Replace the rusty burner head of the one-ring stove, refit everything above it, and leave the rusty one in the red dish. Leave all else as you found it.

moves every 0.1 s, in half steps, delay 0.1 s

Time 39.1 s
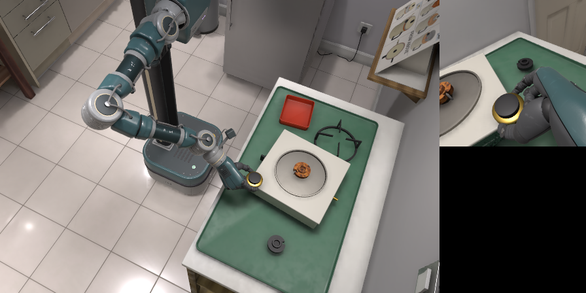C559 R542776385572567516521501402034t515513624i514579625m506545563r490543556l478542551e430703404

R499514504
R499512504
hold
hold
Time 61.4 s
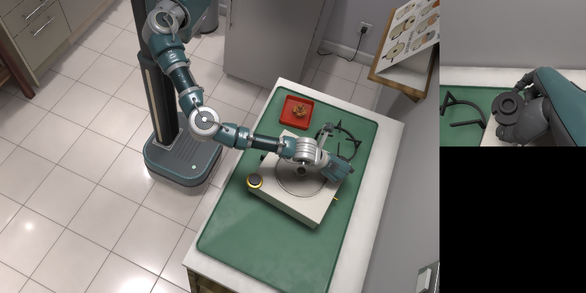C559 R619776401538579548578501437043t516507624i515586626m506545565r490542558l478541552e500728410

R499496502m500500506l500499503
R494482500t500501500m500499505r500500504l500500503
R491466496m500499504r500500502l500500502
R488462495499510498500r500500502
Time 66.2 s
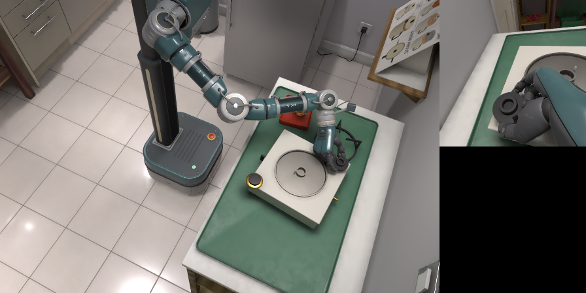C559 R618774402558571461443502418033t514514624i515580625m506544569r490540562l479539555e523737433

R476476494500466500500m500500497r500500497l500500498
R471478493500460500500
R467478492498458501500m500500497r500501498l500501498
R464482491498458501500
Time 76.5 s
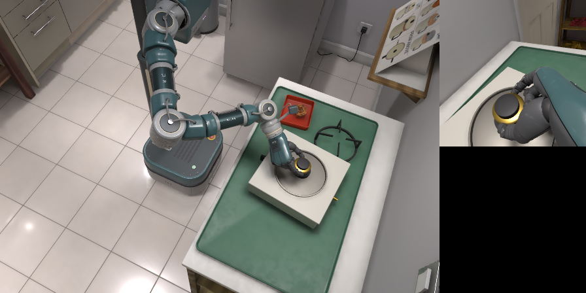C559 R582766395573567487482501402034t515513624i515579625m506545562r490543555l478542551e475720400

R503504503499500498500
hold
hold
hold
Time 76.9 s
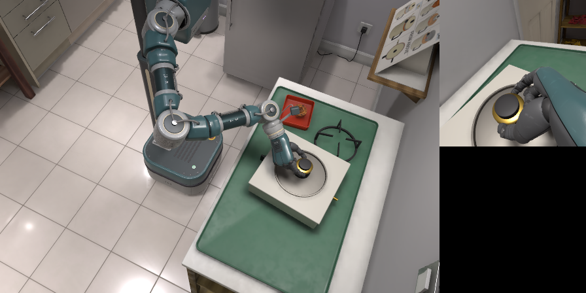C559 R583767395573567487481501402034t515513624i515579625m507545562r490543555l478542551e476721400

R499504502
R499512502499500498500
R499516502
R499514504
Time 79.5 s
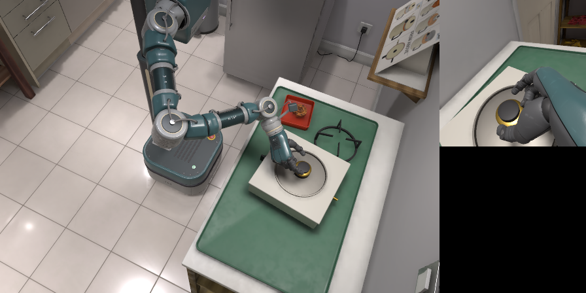C559 R582763397574566486480501402035t515512625i515581626m506544574r490540566l478539560e476720400

R568492594501502510500t500509500i500494500e603512531
R571500597500502508500t500508500i500494500e606516541
R566514594502502508500t500500499i500495499e599516547
R563526591503502510500t501506499i501488498m500500498r500500498l501501498
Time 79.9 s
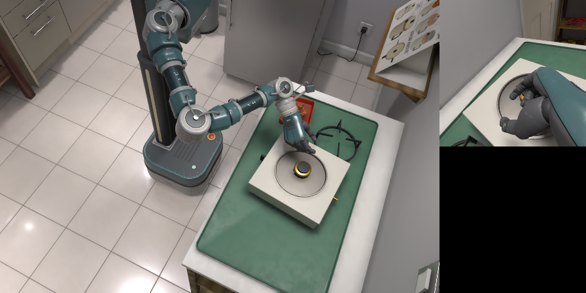C559 R594760413569571486479501402019t515524625i515571626m507544574r490540566l478539560e495722405

R559544584501502510500t500499500i500499500m500499500r500500499l501500500
R556558580500502508500t501507499i501495499m500500499l500500499
R549568568500502506500t500500501i499504501m500500501r500500501l500500501e562534562
R540568558502502506500e550528557
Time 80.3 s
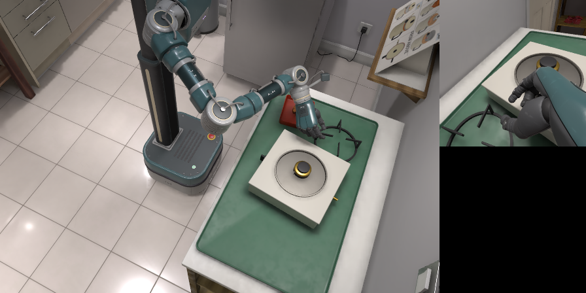C559 R607768430564575486478500402013t515526624i516565625m507543574r490540565l479539559e513727418

R527554540501500504500
R518538530501500504500t500499500
R508520514
hold
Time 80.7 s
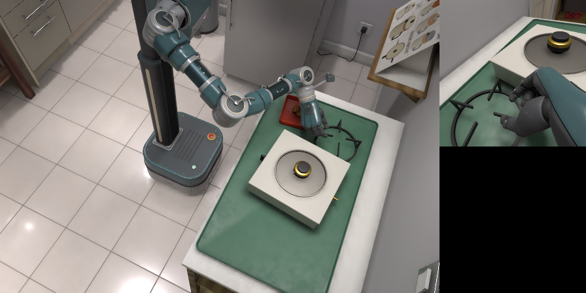C559 R613780439562577486477500403014t515526625i515567626m507544574r490540566l479539560e521732427

R499500502
hold
hold
R508510500t500506500i500494500
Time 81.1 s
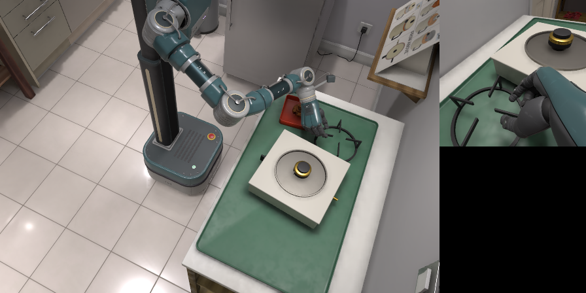C559 R614781440561578486477500403014t515526625i515567626m507544574r490540566l479539560e521732428

R520524497
R524530496i501494500
R522526496t500505500i501494500
R512514499500500500500t500505500i501494500
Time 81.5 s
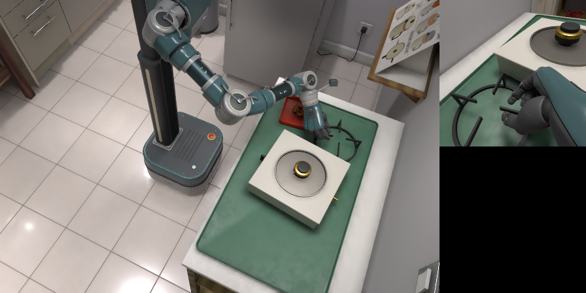C559 R617786439561578486477500403005t515532625i516561626m507544574r490540566l479539560e523734431

Rt500505500i501494500
Rt500505500i501494500
Rt500505500i501495500
Rt500505498i500495498
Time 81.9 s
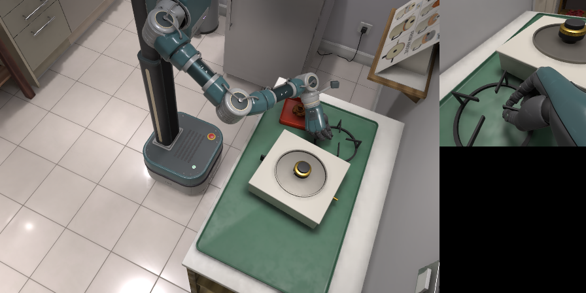C559 R618787438561578486477500403000t515536625i517554626m507544574r490540566l479539560e524735432

Rt502518493i503483492m500500498r500500498l500500498
Rt504532484i506470482m500500497r500500497
Rt505539477i506464475m500500497l501500497
Rm500500497r500500497
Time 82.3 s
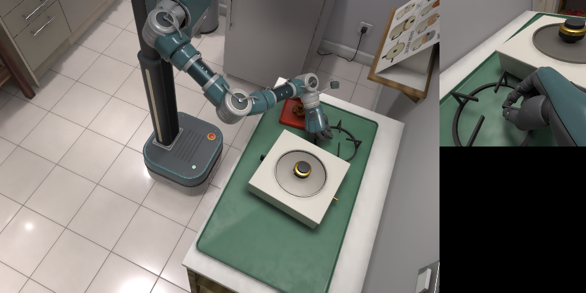C559 R618787438561578486477500403000t516539624i520551625m507544572r490540564l479539558e524735432

Rt506538478i507464476m500500497r500500497l501501497
Rm500500497r500500497
R499490502501500498500m500500497r500500497l500500498
R497474503504500491500m500500497r500500497l500500498
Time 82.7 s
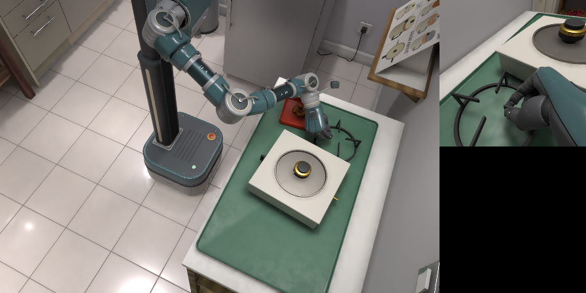C559 R618787438561578486477500403000t514540624i517551625m507544568r490540561l479540555e524735432

R497454503505500486500e491486480
R496438501504502484500m500500497r500501498l500501498e492478477
R499420502501504487500e499470482
R497404505499506490500e505466486
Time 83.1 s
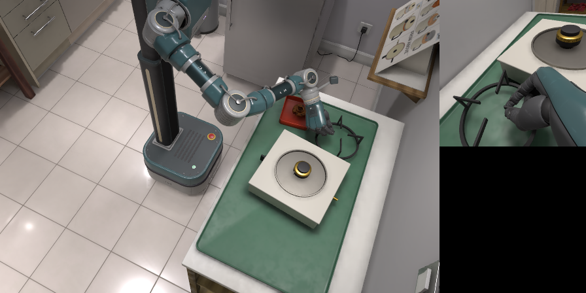C559 R618778438567573487476505403000t513540624i517551625m507544565r490541558l479540552e522732429

R492390500498508492500t509537478m500501498r499501499l500501499e504458484
R481384490498510494500e498454478
R461398471498510494500e480460464
R439422450498512492500r500501499e456476450
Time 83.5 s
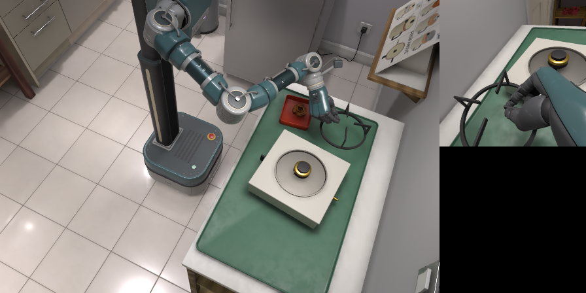C559 R616757437569570483471506404000t513540624i517551625m507545563r490542557l478542551e522725425

R420452432498512492500e434484439
R412476424498512494500e422494438
R409490422498512494500e415498442
R409500422498512494500e410498447
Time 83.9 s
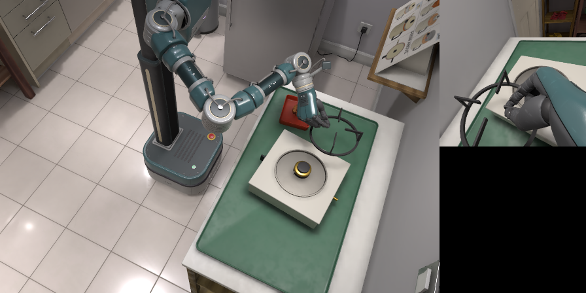C559 R601749422570567477464506407000t513540624i517551625m507545563r490543556l478542551e511720414

R411504422498510492500e405496452
R412514424498510494500e400500458
R423530433498510494500e411504469
R441546449497508495500t510537478
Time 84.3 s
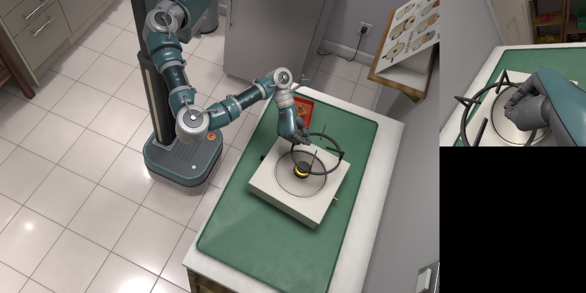C559 R583751406571565472457507410000t513540624i517552625m507545563r490543556l478542551e491720404

R463554470497506497500
R480548487e474532503
R491532498e485532506
R496514501
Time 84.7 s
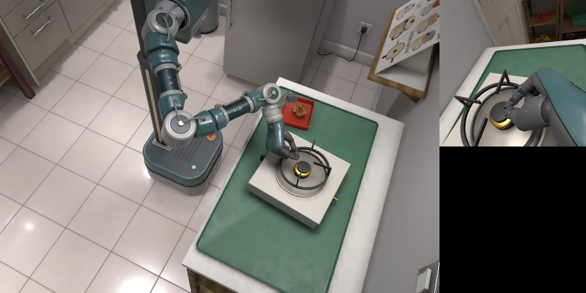C559 R576761400571563469454507411000t514540624i517551625m507545563r490543556l478542551e481724402

hold
hold
R499496504499500498500
hold
R499498504501504502500
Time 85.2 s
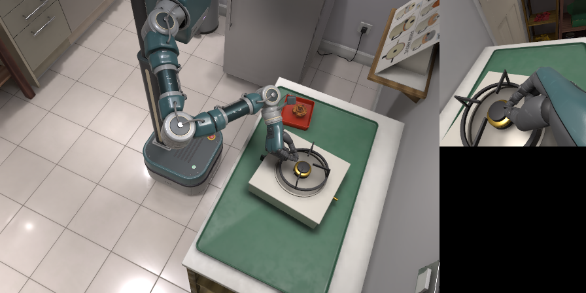C559 R576762400571563469454507411000t514540624i517551625m507545563r490543556l478542551e481726403

R501502504503508505500
R503504505504512509500
R503506505507514511500
R503506503504512509500
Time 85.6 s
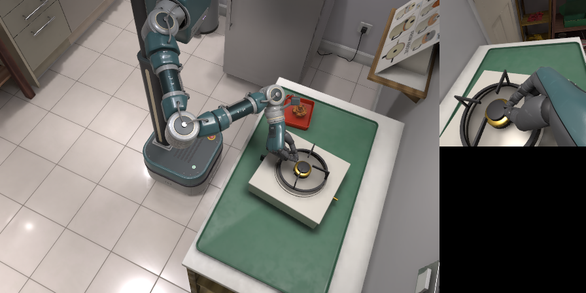C559 R576764400566567466449507414000t514540624i517552625m507545563r490543556l478542551e484727403

R501506502503510505500
R499510502
R497512503500502500500
R499508502t511538478i509464477
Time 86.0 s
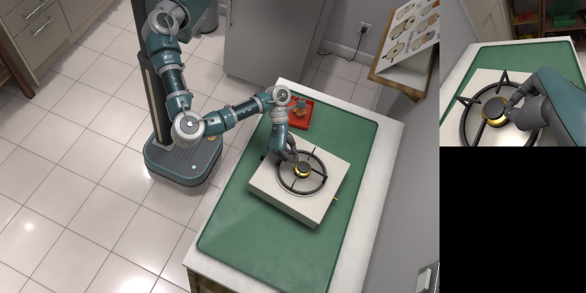C559 R577767400561571465444507418000t514540624i517551625m507545563r490543556l478542551e488728405

R499500504
hold
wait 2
R501498502503498505500t505521491i504480490
R501498502507498511500t499500500i500499500
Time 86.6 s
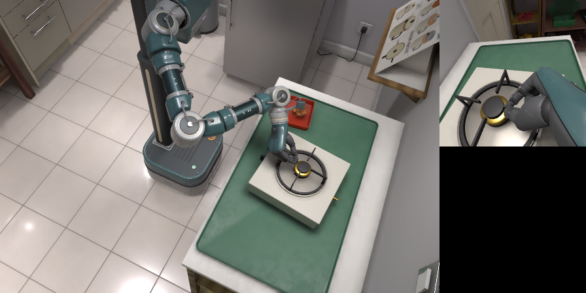C559 R577767400561571465444507418000t515539624i517551625m507545563r490543556l478542551e488729405

R502496501509498512500t500499500i500501500
R501496502509500512500t500499500i500502500
Rt501499499i500502499
R499498502501500504500t501498500i500502500
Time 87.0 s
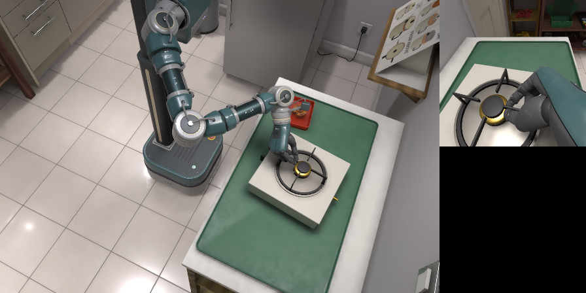C559 R577767400555577469444508418000t514537624i516554626m507545563r490543556l478542551e489728405

Rt501492500i499509500m500499504r500500503l500500502
R499498502t500489501i498513500r500499504l500499503
Rt500492500i499511500m500499508r500498507l501497504
Rt500496500m500500505l501498505
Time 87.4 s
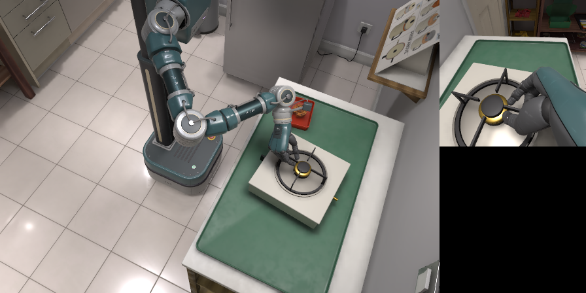C559 R577767400554579470444507418007t515530624i516562625m507544566r490542558l478541553e489727405

Ri500501500m499501504r500500504l500500503
R500500500m499500502r500500502l500500503
Rm500500502r500500502
Rm500500502
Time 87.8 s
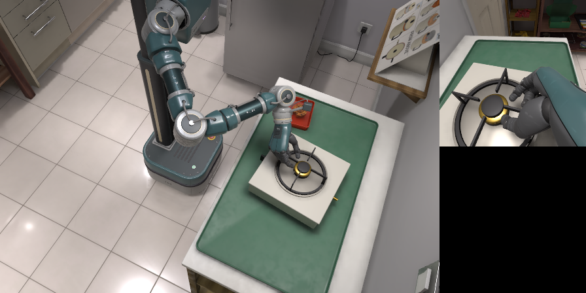C559 R577767400554579470444507418014t515526624i515568625m506544571r490541564l478540557e490727405

Rm500500502r500500502l500500501
Rm500500502
hold
R493490506
R484474510e492484492
R473458515498496499500t500494500i500506500
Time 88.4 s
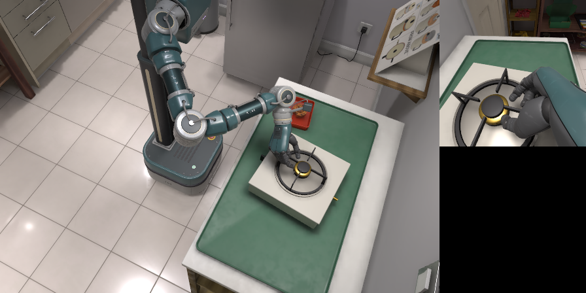C559 R577767400554579470444507418014t515526624i515567625m506544574r490541566l478539559e489727405

R462448520495488495500t500488500i500512500
R444442525491480490500t500483500i500516500
R428432531488472485500t500485500i500515500
R418428534486468485500i500509500
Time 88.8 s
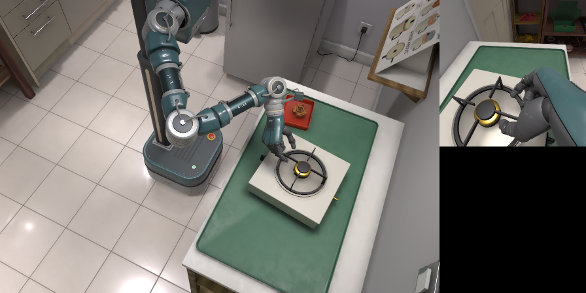C559 R570757403559576472450506414030t515516624i515578625m506544574r490541566l478539559e482723402

R420430533484468486500
R433440530486472487500e402458490
R452456523491480490500e424460495
R471472516495488495500e452472498
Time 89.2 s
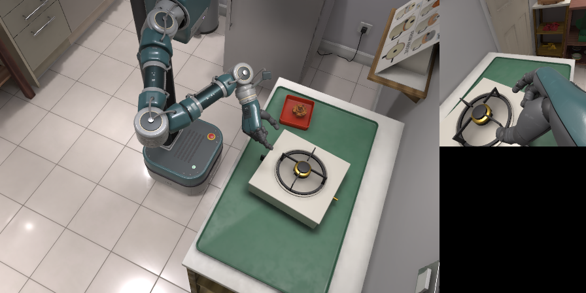C559 R555743409572566478470501405044t515506624i515587625m506544574r490541566l478539559e461716398

R487488507498494499500e473488501
hold
hold
hold
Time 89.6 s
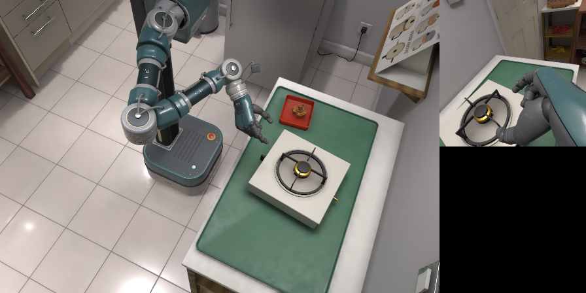C559 R551740411574564481476500403044t515506624i515587625m506544574r490541566l478539559e455712398

hold
hold
hold
hold
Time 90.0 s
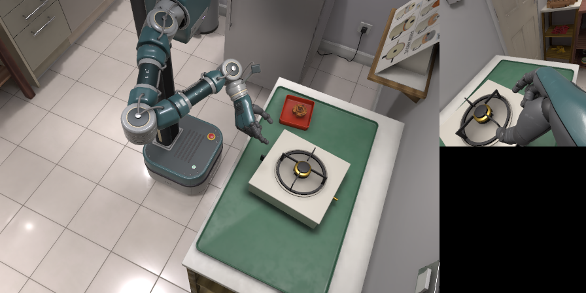C559 R551740411574564481475500403044t515506624i515587625m506544574r490541566l478539559e455712398

hold
hold
hold
hold
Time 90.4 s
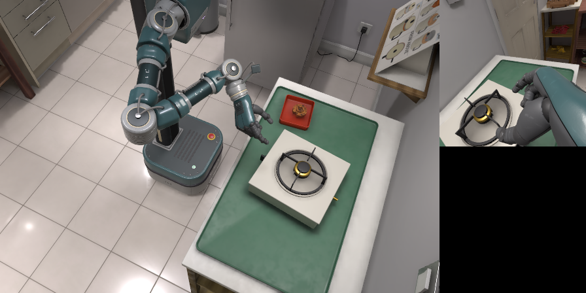C559 R551740411574564481475500403044t515506624i515587625m506544574r490541566l478539559e455712398

done
